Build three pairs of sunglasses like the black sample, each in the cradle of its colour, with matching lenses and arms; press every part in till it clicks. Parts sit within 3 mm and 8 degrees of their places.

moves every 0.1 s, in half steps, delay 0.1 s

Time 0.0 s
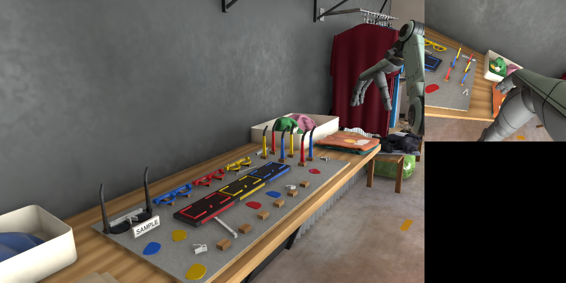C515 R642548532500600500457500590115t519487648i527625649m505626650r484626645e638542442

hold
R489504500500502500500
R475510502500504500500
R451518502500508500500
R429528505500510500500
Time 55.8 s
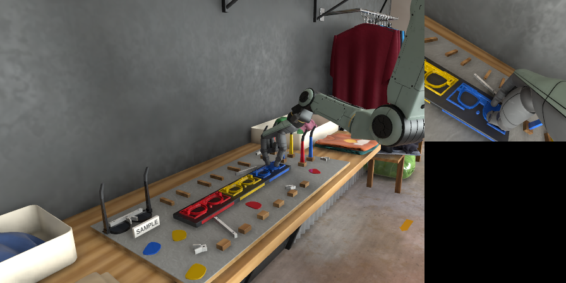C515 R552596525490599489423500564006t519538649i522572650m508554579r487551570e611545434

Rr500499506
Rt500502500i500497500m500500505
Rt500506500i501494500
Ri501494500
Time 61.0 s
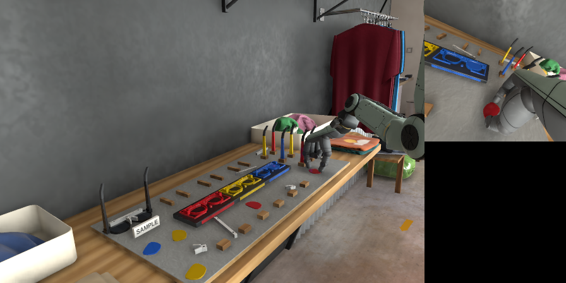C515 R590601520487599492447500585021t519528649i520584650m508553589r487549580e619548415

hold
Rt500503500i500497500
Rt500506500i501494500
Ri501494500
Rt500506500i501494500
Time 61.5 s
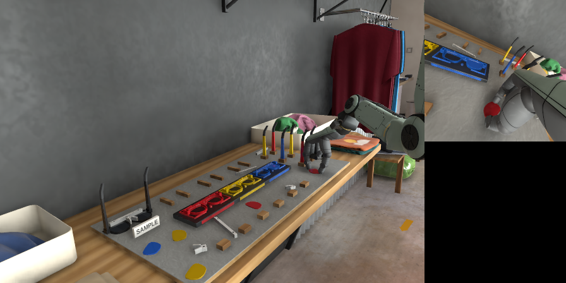C515 R590602520487599493447500585020t519529649i520583650m508553589r487549580e619548416

Rt500506500i501494500
Rt500505500i500499500
Rt500504499i500495499r500500499
Rt500507498i501492498m500500496r500500496
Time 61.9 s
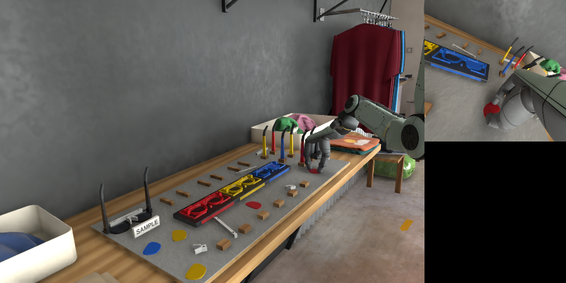C515 R590601520487599493447499585013t520533650i521579651m508553589r487549580e619548416

hold
R499496498m500500496r500500496
R499488498m500500496r500500497
R500476500t500506498i501493498m500500496r500500497
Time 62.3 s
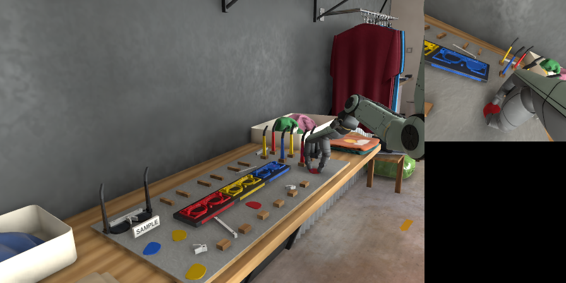C515 R590601520487599493447500585014t520533649i521578651m508553585r487549576e619548415

R500468500t500504499i500495499m500500496r500501497
R500478500m500500498
hold
Rm500500501
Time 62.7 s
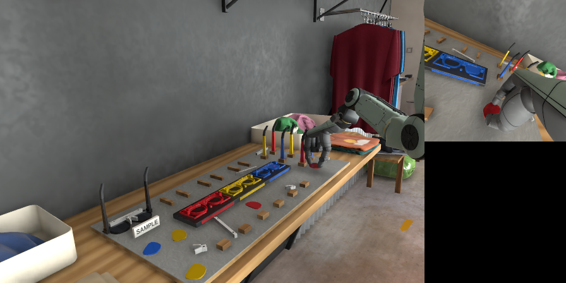C515 R590596520487599493447499585014t520532649i520578651m508553581r487550572e619548416

hold
R499500498
R494500490500494500500
R484500476500486500500
R472498457500474500500
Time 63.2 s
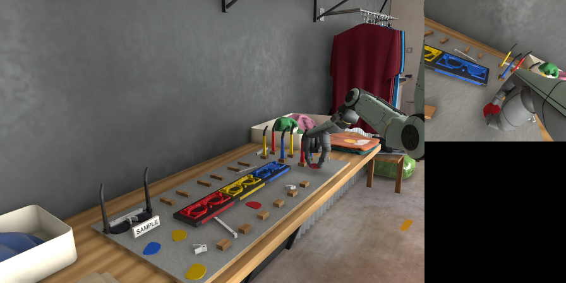C515 R589596518488599492444500583014t520533649i520578651m508553581r487550572e619548415

R458498439500464500500
R449498428500458500500
R444498421498454501500
R443496417498452501500t500505499i501494498r500500501
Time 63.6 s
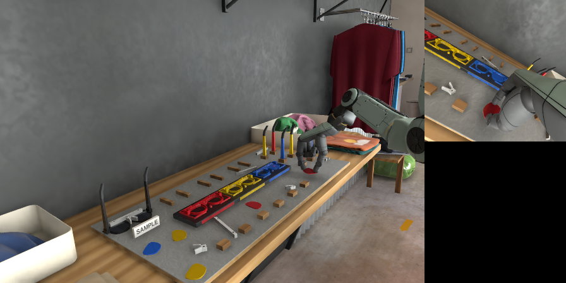C515 R580596504491599490423500564014t520533649i520578651m508553581r487550572e619548410

R443498417498452501500t500506498
R443498417498452501500t500507498i501493498m500500499r500500499
R443498417498452501500m500500498
R440496421499450503500m500500497r500501498
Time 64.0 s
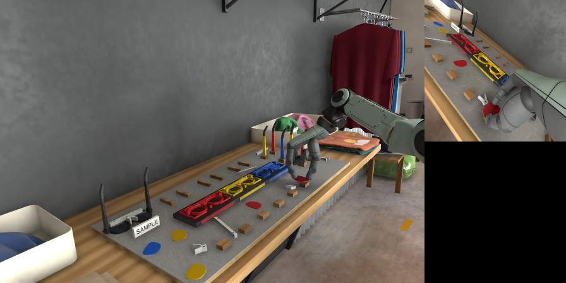C515 R568595486496599487405500533014t519532649i521578650m508553581r487550572e620548406

R435496425497450503500r500501498
R429496432496452501500
R425498438498450501500
R419498444498450501500
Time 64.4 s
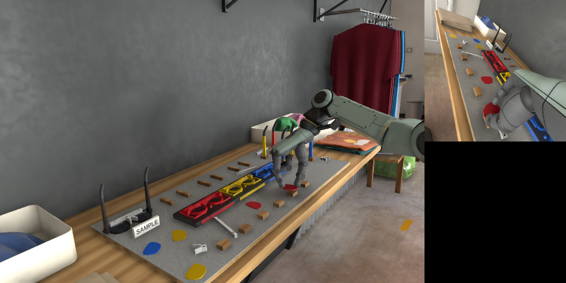C515 R553594470501599486400500495014t519532649i520578650m509553579r487551570e620548407

R413496451498450501500
R408496459499450503500
R405496467497452503500
R403496472496452501500
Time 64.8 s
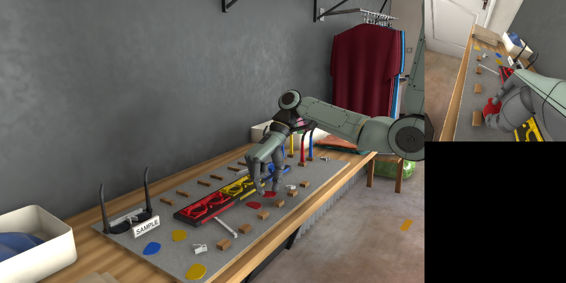C515 R535594460506599487409500458014t519532649i520578650m509553579r487551570e613548417

R400496476498452501500
R399496478499452503500
R401496480499454503500
R407494479501458502500
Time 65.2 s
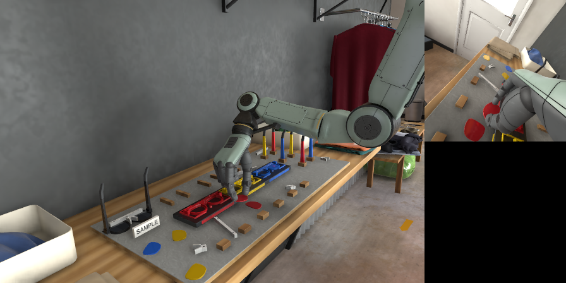C515 R513593454511599489430500428014t519532649i520578650m509553579r487551570e594543431

R416496480501460502500
R424496483498464501500
R431496485498468501500
R438496486501472502500
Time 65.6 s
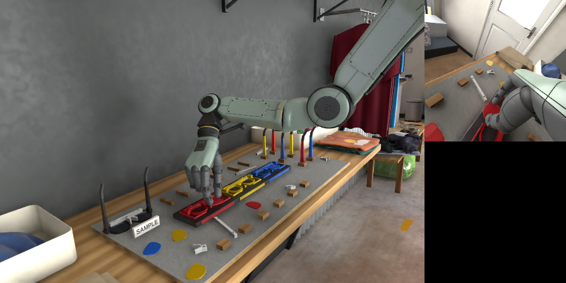C515 R496593450514599492455499411014t519532649i520578650m509553579r487551570e573532439

R452496489501476502500
R467496492501484502500
R481498495501492502500
hold
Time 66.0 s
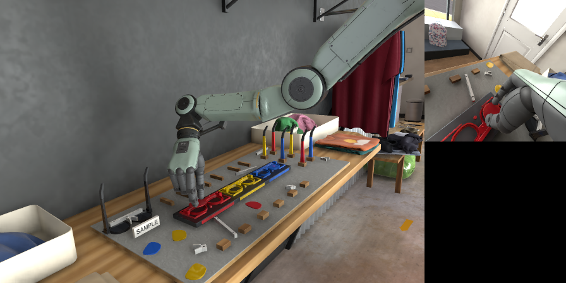C515 R486592448515599495469500405014t519532649i520578650m509553579r487551570e558521442

Rt500505499i500495499m500500501r500500501
Rm500500502r500499502
Ri501495499
R503508501500498500500m500500502r500499502
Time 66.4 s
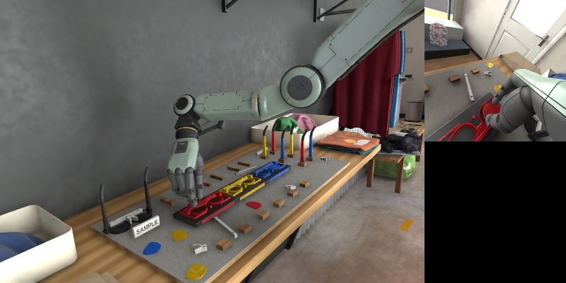C515 R486592448514599495470500405014t519532649i520578650m509553580r487550571e557520442

R507518501
R504518500
R502512499
R500504500
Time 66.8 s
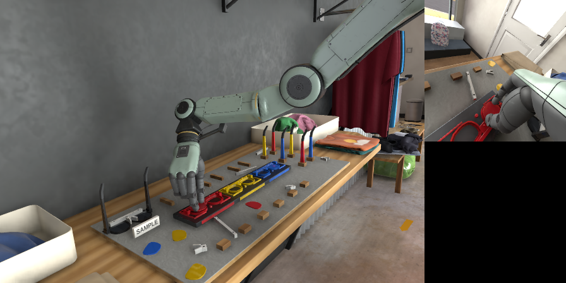C515 R487596448514599495471499404014t519532649i521578651m509553581r487549572e556520443

Rm500500501
Rt500504499i500497499m499500502r500500502
Rt500501500i500500499m499498504r500499505
Rt500499500i499503500m500499505r500499506
Rm500499505r500499505
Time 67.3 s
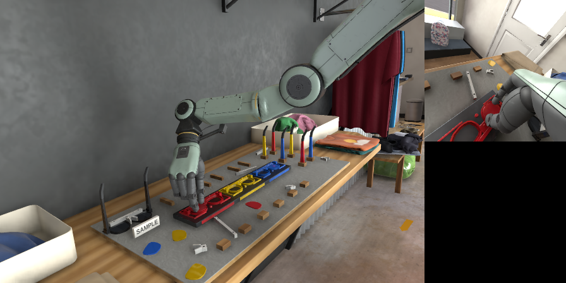C515 R487596448514599495471500404014t519532649i521578650m508552583r487549575e556519443

Ri499503500m500500503
Rt500502500i500497500m500501503r500500501
Rt500506500i501494500
hold
